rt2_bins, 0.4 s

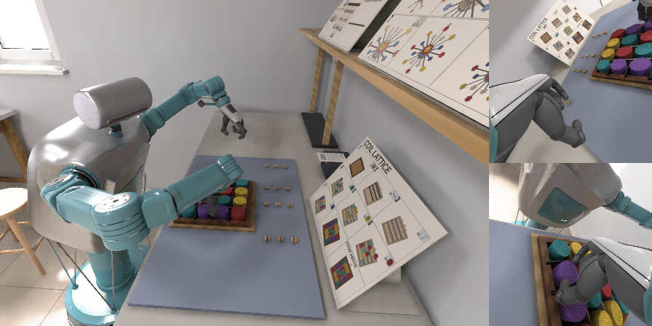R 505 -120 46, 0 0 -100, -73 69 0, 25, tips 17 20 107, 16 75 108, 6 44 63. L 550 230 144, 0 0 -100, -89 45 0, 33, tips 15 -14 109, 15 -80 110, 6 -43 74. Base. Camera 690 -771 616, -8 86 -51, 100 10 1

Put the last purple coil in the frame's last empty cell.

0 128 128 126 128 128 128 229 128 128 128 128 128 128 128 128 128 128 128 128 128 128 128 168 128 128 128 128 128 128 128 128 128 128 128 128
